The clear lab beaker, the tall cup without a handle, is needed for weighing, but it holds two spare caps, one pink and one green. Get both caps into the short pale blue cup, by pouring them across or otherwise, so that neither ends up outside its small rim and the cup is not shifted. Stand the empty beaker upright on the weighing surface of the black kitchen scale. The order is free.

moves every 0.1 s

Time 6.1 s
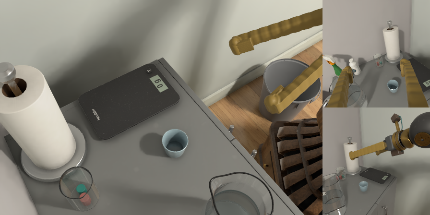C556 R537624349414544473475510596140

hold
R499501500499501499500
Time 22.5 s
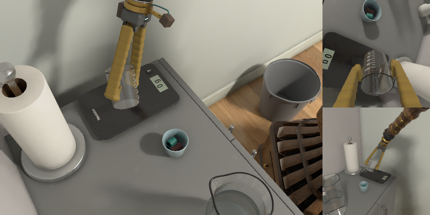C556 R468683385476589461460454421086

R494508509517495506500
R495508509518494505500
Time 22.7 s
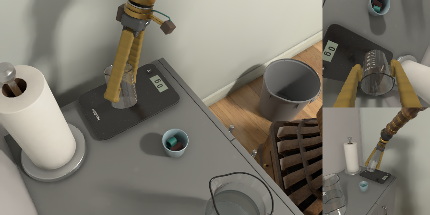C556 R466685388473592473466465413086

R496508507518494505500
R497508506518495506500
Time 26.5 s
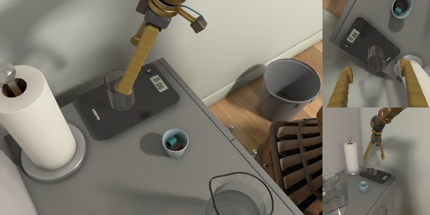C556 R475663389462592507481500402140

hold
hold
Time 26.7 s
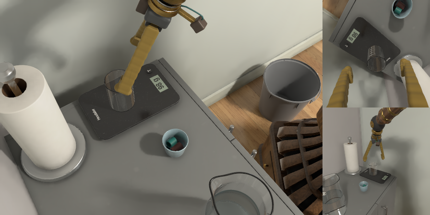C556 R475663389462592507481500402140

done
